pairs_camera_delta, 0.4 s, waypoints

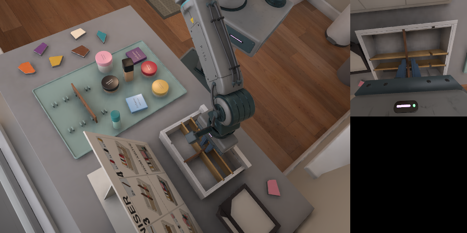R 92 85 722, -15 47 87, -56 -77 32, 13. Camera 721, 14 -45 -88

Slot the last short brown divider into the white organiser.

position x=-50 y=-56 z=-10 rotation rx=-13.0 ry=+4.6 rz=+12.0
